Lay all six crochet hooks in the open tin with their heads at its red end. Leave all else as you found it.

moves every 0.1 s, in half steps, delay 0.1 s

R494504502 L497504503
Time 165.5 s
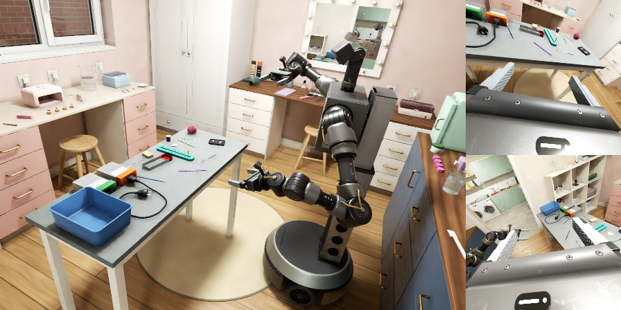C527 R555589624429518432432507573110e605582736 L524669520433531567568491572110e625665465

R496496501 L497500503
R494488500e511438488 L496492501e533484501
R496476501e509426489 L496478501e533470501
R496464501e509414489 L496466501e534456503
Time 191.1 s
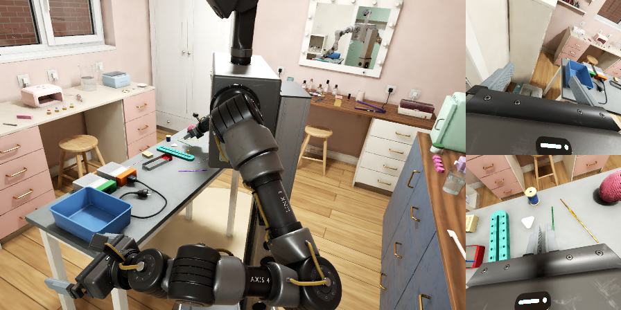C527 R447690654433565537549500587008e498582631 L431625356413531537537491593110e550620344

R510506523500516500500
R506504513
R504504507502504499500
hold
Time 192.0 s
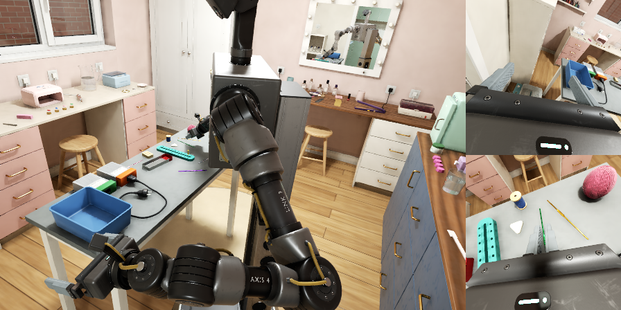C527 R448691658438565544558500582008e497584631 L431625356413531537537491593110e550620344

R487536506500502500500
R490534503
R493528501
R497518500
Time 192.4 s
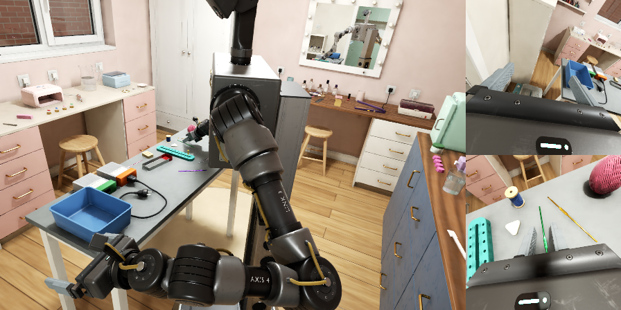C527 R446698659438565545558500581029e496590629 L431625356413531537537491593110e550620344

R500512500
hold
R500504500
hold
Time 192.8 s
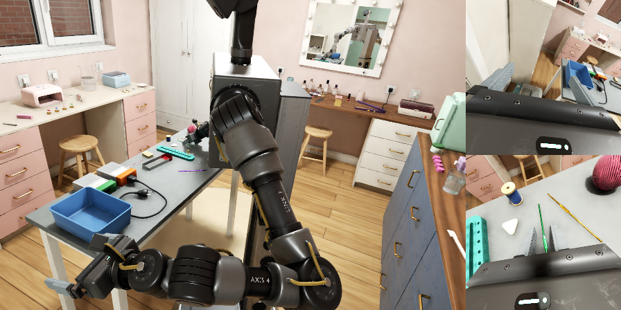C527 R445700659438564545558500581029e496593628 L431625356413531537537491593110e550620344

hold
R500504500500500500470
hold
hold
hold
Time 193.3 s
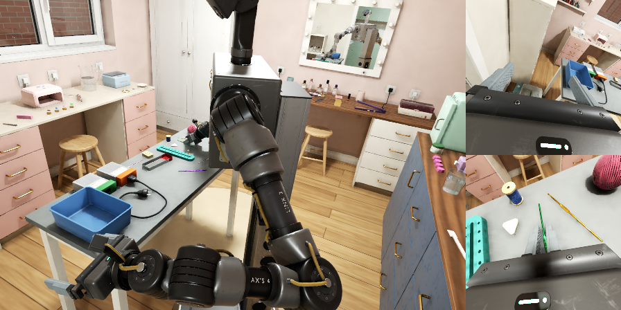C527 R445700659438564545558500581004e496593628 L431625356413531537537491593110e550620344

hold
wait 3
R498482501
R499456498
R493428492500492500500
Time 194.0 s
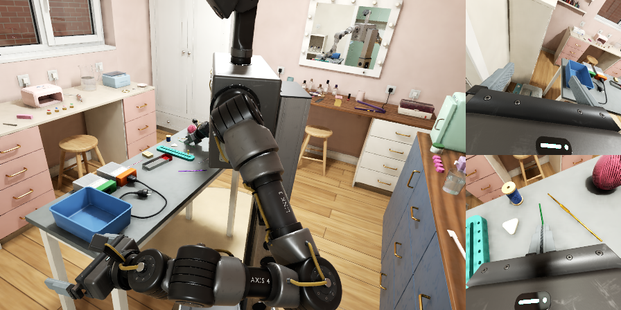C527 R445700659438564545558500581002e496592628 L431625356413531537537491593110e550620344

R489416478500484500500
R482428460500472500500
R476450447498464501500
R472474440498460501500
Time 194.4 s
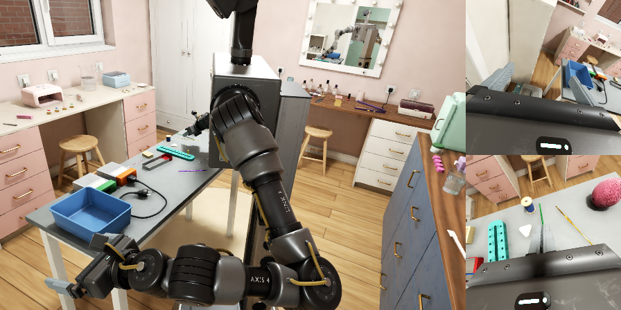C527 R443685655434564539551499586002e497578632 L431625356413531537537491593110e550620344

R470486441498460501500
R472494440500458500500
R473496438500458500500
R473498438500460500500
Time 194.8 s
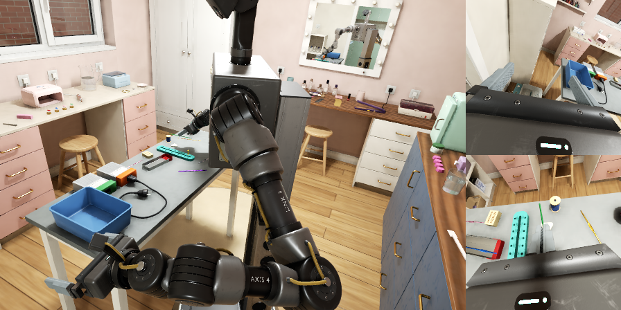C527 R438682644426564520526500597002e497575633 L431625356413531537537491593110e550620344

R472500440498460501500
R472500440498458501500
R472500440500458500500
R475500440500460500500
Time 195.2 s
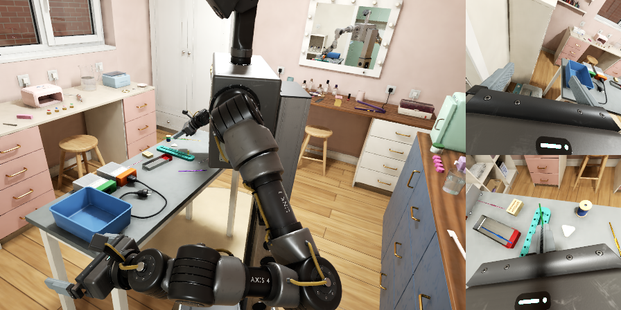C527 R432681632423564499498500600002e496576632 L431625356413531537537491593110e550620344

R475500440499460498500
R475500440499460498500
R472500440500460500500
R475500440500460500500
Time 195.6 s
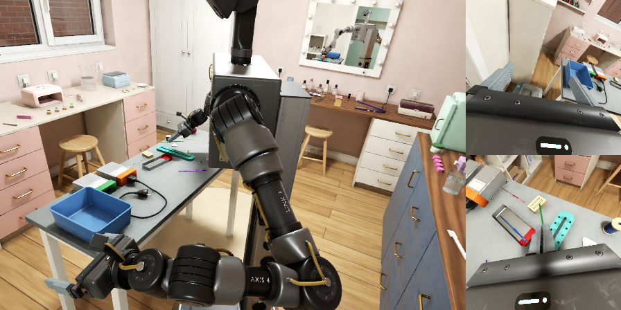C527 R427682620427564478471500596002e495576632 L431625356413531537537491593110e550620344

R473500441500460500500
R476502441500460500500
R473504438500460500500
R475510440500460500500
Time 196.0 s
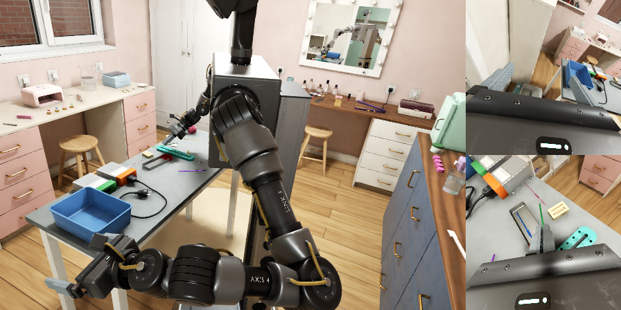C527 R421682607436564457444499583002e491579631 L431625356413531537537491593110e550620344

R474516443499460498500
R477526446499464498500
R481530456500470500500
R485530468500478500500
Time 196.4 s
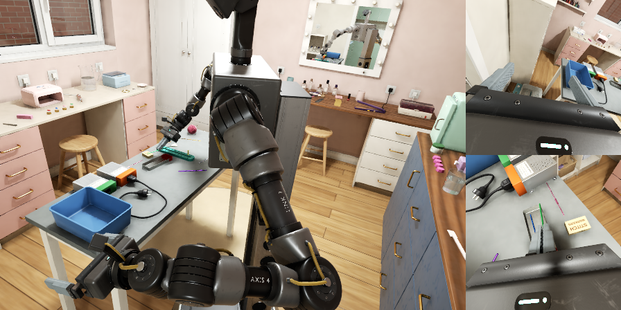C527 R417685597448564443426500568002e487584630 L431625356413531537537491593110e550620344

R490526479502484499500e470522486
R495516488502492499500
R498508494
hold
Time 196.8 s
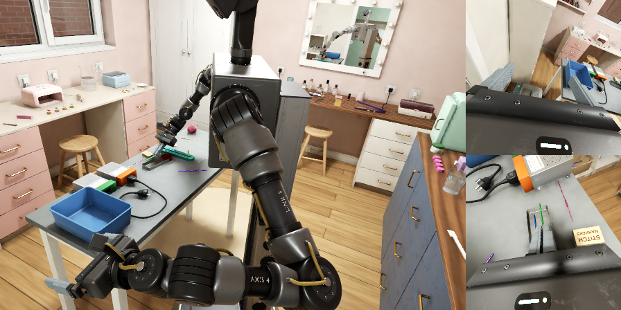C527 R414690592455565438419500558002e482589627 L431625356413531537537491593110e550620344

hold
R501500502
hold
hold
R500518503502498499500
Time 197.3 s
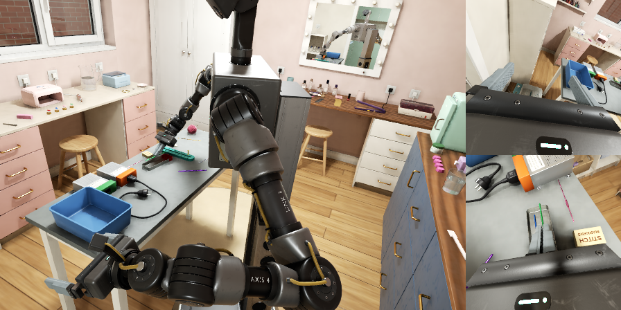C527 R414690592455565438419500558002e482590627 L431625356413531537537491593110e550620344

R500534503
R500542503502498499500
R500538503502500499500
R500528503
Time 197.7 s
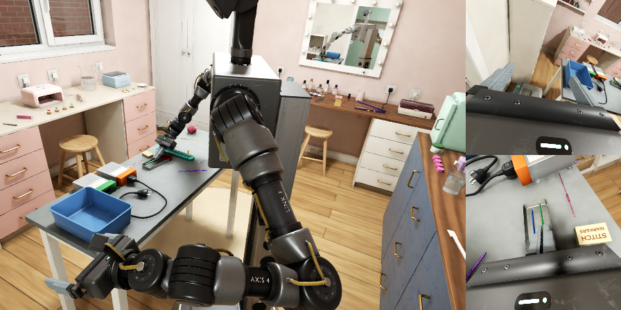C527 R414697592457566438418500557002e479595624 L431625356413531537537491593110e550620344

R500518500
hold
hold
R501500502
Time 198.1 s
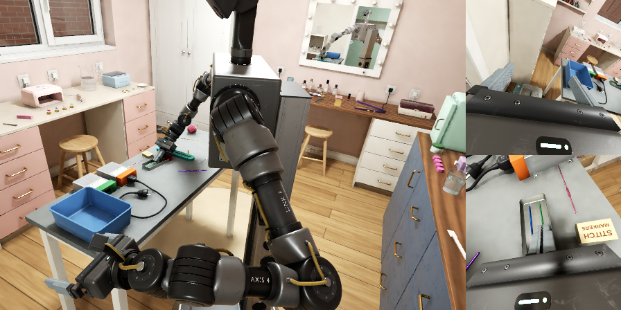C527 R414700592457566438418500558002e479597623 L431625356413531537537491593110e550620344

hold
hold
R500500500500500500510
R500500500500500500507
hold
